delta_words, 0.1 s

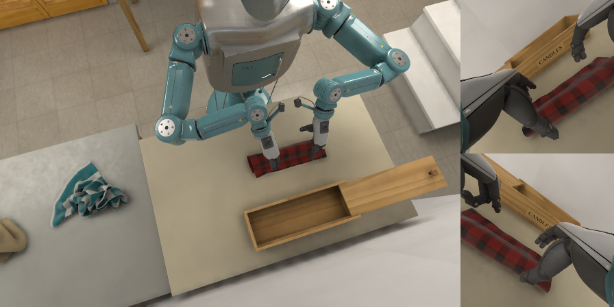R 149 899 250, 16 99 5, 27 0 -96, 72, tips 15 3 125, 21 90 126, 4 90 125. L 285 899 288, -17 99 -5, -26 0 97, 70, tips 15 12 123, 15 -102 125, 6 -43 75. Base. Camera 1812, 0 96 27, 100 0 0

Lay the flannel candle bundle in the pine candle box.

R close 1t500494500i497507500m500480491 L right 0 open 1t500500501i500497499m500500500 B500500500
